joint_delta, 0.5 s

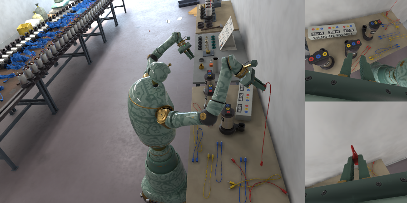R joints 130 49 -66 74 108 -141 93, 533 -470 669, 65 -43 -62, -55 -84 0, 12. L joints 95 77 -50 101 153 -106 10, 450 338 478, 37 -59 -72, -84 -54 1, 19. Torso joints 334. Base. Camera -113 -1324 1428, 8 79 -61, 96 -23 -17

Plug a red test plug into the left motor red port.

R519478506464491494477488 L500500500500501500500500
